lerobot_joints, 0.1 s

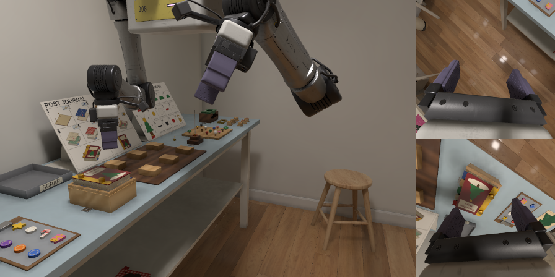R joints -11 1 -36 121 -7 -111 69, 254 -45 204, 0 0 -100, 59 81 0, 94. L joints -18 29 26 143 42 -94 144, 330 380 384, 55 -8 -83, -63 -70 -34, 94. Torso joints 681. Base. Camera 758 720 443, -75 -61 -26, -63 78 -1
{"right_j1.pos": -11.0, "right_j2.pos": 0.8, "right_j3.pos": -36.2, "right_j4.pos": 121.1, "right_j5.pos": -6.6, "right_j6.pos": -111.5, "right_j7.pos": 69.3, "right_grip.pos": 100, "left_j1.pos": -18.3, "left_j2.pos": 29.0, "left_j3.pos": 25.7, "left_j4.pos": 143.1, "left_j5.pos": 42.5, "left_j6.pos": -94.2, "left_j7.pos": 144.2, "left_grip.pos": 100, "t1.pos": 680.8, "forward.pos": 0.0, "left.pos": 0.0, "turn_left.pos": 0.0}

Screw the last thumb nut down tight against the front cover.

{"done": true}
